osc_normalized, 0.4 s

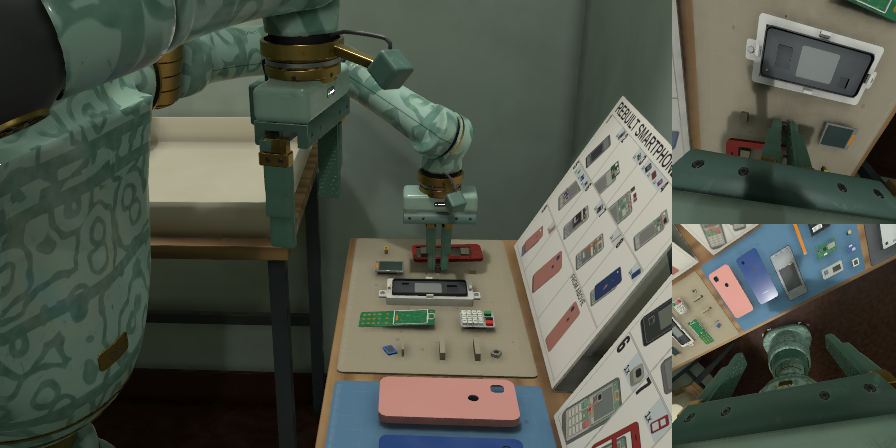R 432 -58 308, 0 0 -100, 0 -100 0, 110. L 451 456 20, 0 0 -100, -97 -23 0, 9. Base. Camera 674 -682 575, -30 87 -39, 95 32 -2

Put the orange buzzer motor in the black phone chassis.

[0.000, 0.000, 0.000, 0.000, 0.000, 0.000, -1.00, -0.100, -0.250, 0.168, 0.000, 0.000, 0.000, 0.87, 0.000, 0.000, 0.000]
